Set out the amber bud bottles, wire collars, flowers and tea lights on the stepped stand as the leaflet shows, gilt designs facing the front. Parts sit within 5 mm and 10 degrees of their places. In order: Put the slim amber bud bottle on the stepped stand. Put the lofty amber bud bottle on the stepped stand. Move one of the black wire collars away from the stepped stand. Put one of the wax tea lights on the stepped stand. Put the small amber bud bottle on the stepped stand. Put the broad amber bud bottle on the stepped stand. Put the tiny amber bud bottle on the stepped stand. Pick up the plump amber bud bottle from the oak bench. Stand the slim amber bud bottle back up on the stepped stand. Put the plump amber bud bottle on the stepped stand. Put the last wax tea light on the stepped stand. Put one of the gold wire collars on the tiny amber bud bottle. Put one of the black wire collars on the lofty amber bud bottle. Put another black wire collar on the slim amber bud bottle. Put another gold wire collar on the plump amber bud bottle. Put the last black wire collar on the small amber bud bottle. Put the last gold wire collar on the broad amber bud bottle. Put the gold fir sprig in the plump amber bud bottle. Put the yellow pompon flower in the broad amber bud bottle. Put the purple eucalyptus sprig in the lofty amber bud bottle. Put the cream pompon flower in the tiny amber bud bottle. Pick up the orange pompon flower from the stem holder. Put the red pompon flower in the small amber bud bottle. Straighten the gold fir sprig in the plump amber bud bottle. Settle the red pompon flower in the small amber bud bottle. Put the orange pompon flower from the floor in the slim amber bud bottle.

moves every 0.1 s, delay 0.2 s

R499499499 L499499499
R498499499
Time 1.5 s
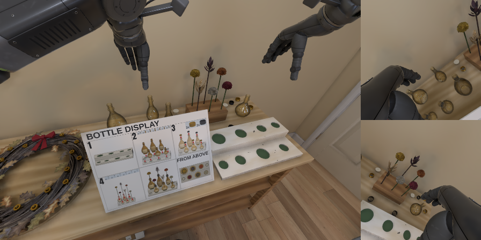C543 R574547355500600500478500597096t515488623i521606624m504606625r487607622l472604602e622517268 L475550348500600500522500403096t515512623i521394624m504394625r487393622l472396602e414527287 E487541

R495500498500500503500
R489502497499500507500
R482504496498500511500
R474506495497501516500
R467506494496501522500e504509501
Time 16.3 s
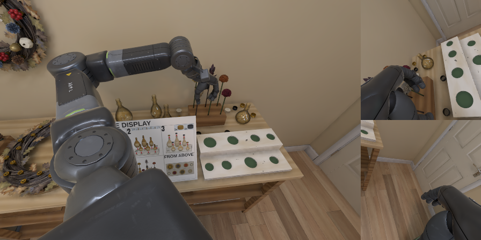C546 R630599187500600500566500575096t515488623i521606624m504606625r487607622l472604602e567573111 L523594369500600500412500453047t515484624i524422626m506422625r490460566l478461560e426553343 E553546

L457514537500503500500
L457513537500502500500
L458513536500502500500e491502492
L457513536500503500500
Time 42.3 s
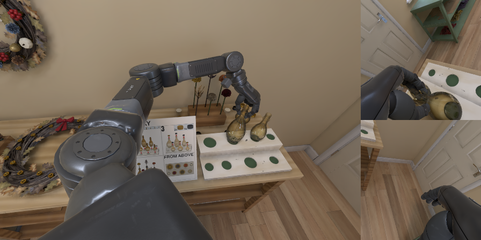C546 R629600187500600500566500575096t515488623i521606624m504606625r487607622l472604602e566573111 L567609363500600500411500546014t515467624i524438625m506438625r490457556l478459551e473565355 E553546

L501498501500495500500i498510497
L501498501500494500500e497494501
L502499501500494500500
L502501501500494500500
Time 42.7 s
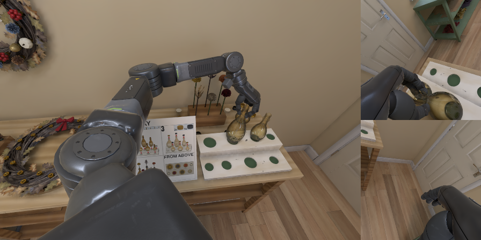C546 R629600187500600500566500575096t515488623i521606624m504606625r487607622l472604602e566573111 L568608363500600500409500541014t515467624i524438625m506438625r490457556l478459551e473565355 E553546

L501502500500494500500
L500502500500496500500t502483494i499509497m500509496
L500503501
L500504500t502484495i498508497
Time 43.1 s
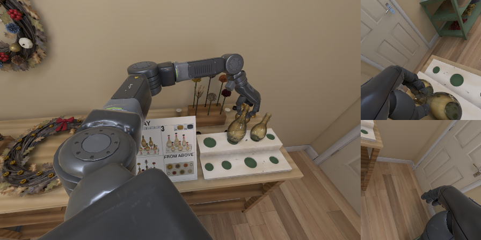C546 R629600187500600500566500575096t515488623i521606624m504606625r487607622l472604602e566573111 L568609363500600500406500534014t515467624i524438625m506438625r490457556l478459551e472564356 E553546

Lt502485495i498508497
hold
L499499500
Lt502483494m499509496
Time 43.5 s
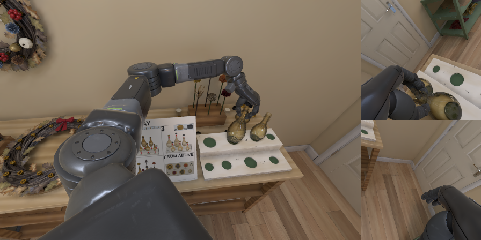C546 R629600187500600500566500575096t515488623i521606624m504606625r487607622l472604602e566573111 L568611363500600500406500533014t515467624i524438625m507438625r490457556l478459551e472564355 E553546

hold
Lt502482494i498509497m499510496
hold
L500501501t501491497i499505498m500505498
Lt500501500i501500500m501500500
Li500499500m500499500
L499500500t500501500i500498500m500498500
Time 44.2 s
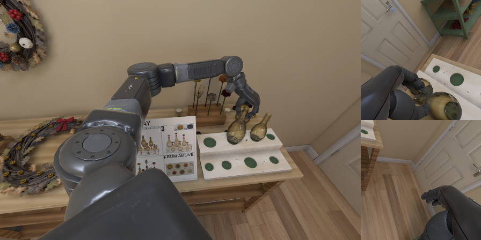C546 R629600187500600500566500575096t515488623i521606624m504606625r487607622l472604602e566573111 L568611363500600500406500533014t515467624i524438625m506438625r490457556l478459551e472565355 E553546

Lt500501500i499497500m500497500
Lt500502500i500497500m500497500
Lt500509500i500491500m500491500r500502504l500500502
Lt500515500i500489500m500489500r500501503l500501503
Lr500502507l501502506
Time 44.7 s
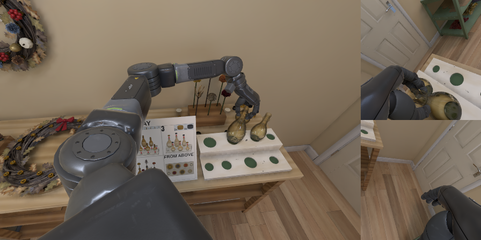C546 R629600187500600500566500575096t515488623i521606624m504606625r487607622l472604602e566573111 L568611363500600500406500533021t515470624i524435625m506435625r490457556l478459551e472565356 E553546

Lt500506500r500500504l500501504
Lr500500504
Lt500499500r500500502l500500502
Lt500499500r500500502
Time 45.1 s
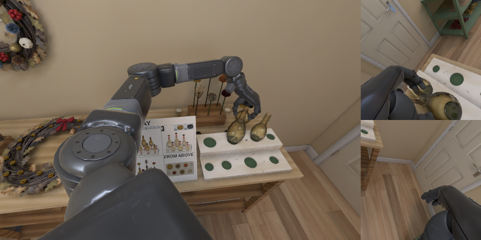C546 R629600187500600500566500575096t515488623i521606624m504606625r487607622l472604602e566573111 L568611363500600500406500533045t515484624i524424625m506424625r490459562l478460556e472565356 E553546

Lr500500502
Lr500500502l501500502
Lr500501501
Lr500501501
L500498500t500503500i500497500m500497500
L500488500t500504500i500496500m500496500
L500477500
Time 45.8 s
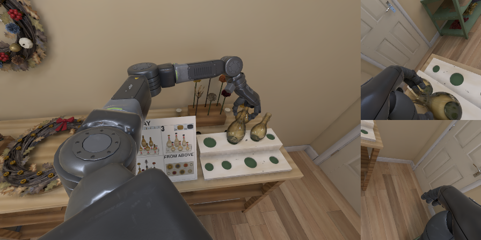C546 R629600187500600500566500575096t515488623i521606624m504606625r487607622l472604602e566573111 L568611363500600500406500533044t515483624i524424625m506424625r490459566l479460559e472565356 E553546

L499469500m500498500
L499466500
L499460500500499500500
L500453501
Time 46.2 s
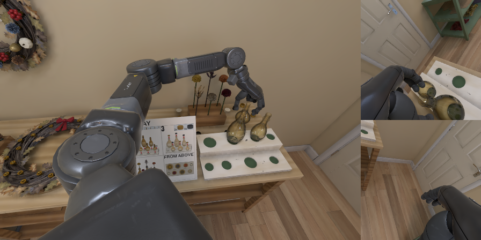C546 R629600187500600500566500575096t515488623i521606624m504606625r487607622l472604602e566573111 L568602363500600500406500533051t515487624i524420625m506420625r490460566l479460559e472562356 E553546

L500446501e508478501
L500443500e510476501
L500441500e512474499
L499441500e513475498
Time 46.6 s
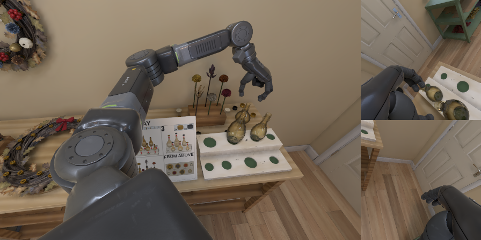C546 R629600187500600500566500575096t515488623i521606624m504606625r487607622l472604602e566573111 L568583363500600500405500533052t515487624i524420625m506420625r490460566l479460559e474556356 E553546

L496445502e510476497
L491456505500499500500
L484491508500498500500
L478528510500497500500
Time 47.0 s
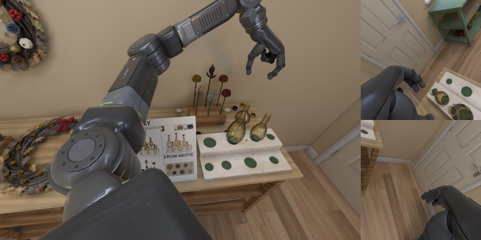C546 R629600187500600500566500575096t515488623i521606624m504606625r487607622l472604602e566573111 L567560364500600500405501532052t515487624i524420625m506420625r490460566l479460559e478545356 E553546

L475551512500497501500
L475554512500497500500
L477553511500497500500e468518499
L478553511500497500500
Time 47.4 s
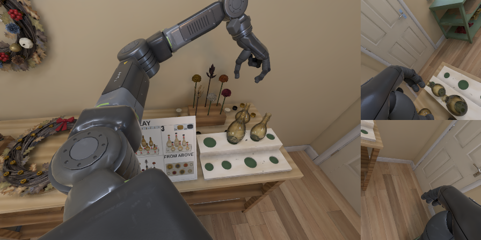C546 R629600187500600500566500575096t515488623i521606624m504606625r487607622l472604602e567573111 L559571368500600500404500529052t515487624i524420625m506420625r490460566l479460559e470549356 E553546

L479553510500498500500
L478554510500498500500
L478553510500497500500
L478554511500497500500
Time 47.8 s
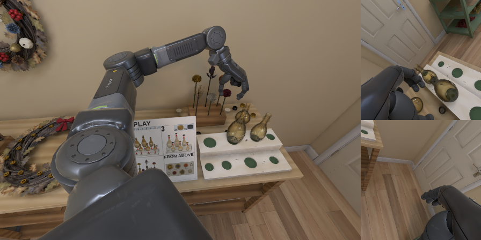C546 R629600187500600500566500575096t515488623i521606624m504606625r487607622l472604602e567573111 L550593372500600500403500525052t515487624i524420625m506420625r490460566l479460559e458557355 E553546

L478553511500497500500
L478553510500497500500
L478553510500497500500e487508495
L478554510500497500500e490507496
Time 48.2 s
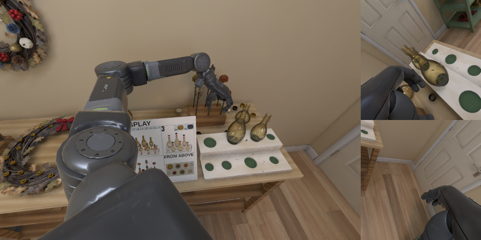C546 R629600187500600500566500575096t515488623i521606624m504606625r487607622l472604602e567573111 L541615376500600500402500521052t515487624i524420625m506420625r490460566l479460559e449562353 E553546

L479552510500497500500
L478554510500497500500
L481552509
L484551508501498500500
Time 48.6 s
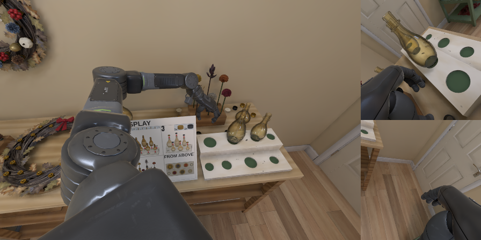C546 R629599187500600500566500575096t515488623i521606624m504606625r487607622l472604602e567573111 L532636380500600500401500517052t515487624i524420625m506420625r490460566l479460559e445566351 E553546

L491541505
L496530502
L500515500
hold
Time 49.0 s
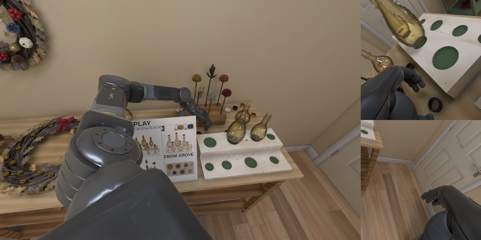C546 R630599187500600500566500575096t515488623i521606624m504606625r487607622l472604602e567573111 L527655383500600500401500515052t515487624i524420625m506420625r490460566l479460559e446572350 E553546

hold
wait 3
L501500501
L502500501
hold
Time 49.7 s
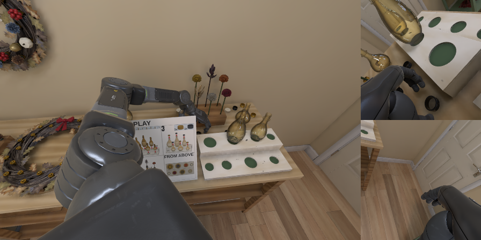C546 R629599187500600500566500575096t515488623i521606624m504606625r487607622l472604602e567573111 L527658383500600501401500515052t515487624i524420625m506420625r490460566l479460559e447574350 E553546

hold
hold
L499508499499500500500
L499516499
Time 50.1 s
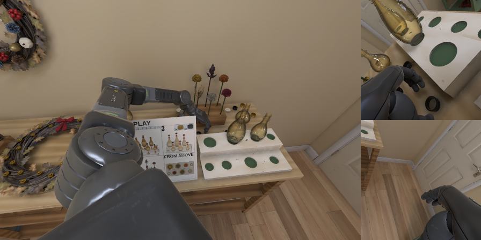C546 R629599187500600500566500575096t515488623i521606624m504606625r487607622l472604602e567573111 L527658383500600501401500515052t515487624i524420625m506420625r490460566l479460559e448575350 E553546

L499520499
L500517500
L500510500
hold
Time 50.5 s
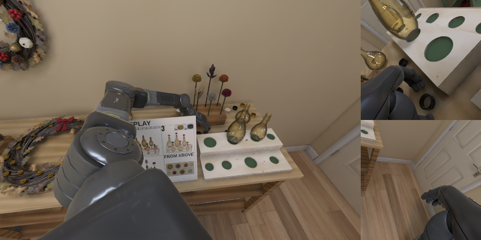C546 R629599187500600500566500575096t515488623i521606624m504606625r487607622l472604602e567573111 L527664382500600500401500515052t515487624i524420625m506420625r490460566l479460559e449578349 E553546

hold
Lt500497500i500502500m500503500
Lt500491500i500508500m500508500
Lt500487500i500512500m500512500
Lt500497500i499501501m500501500
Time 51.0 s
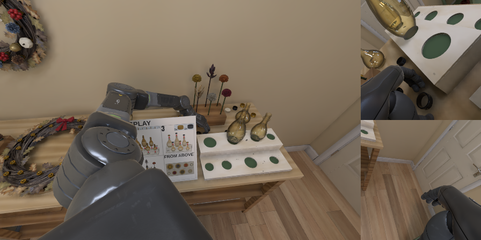C546 R629599187500600500566500575096t515488623i521606624m504606625r487607622l472604602e567573111 L527666383500600500401500515049t515486624i524421625m506421625r490460566l479460559e450579349 E553546

Lt501486497i499506499m500507498r500500498l500500499
Lt500499500i500503500m500503500r500501500l500501500
Lt500498500i500505500r500500501
Lt500495499i500503499m500502499r500500501
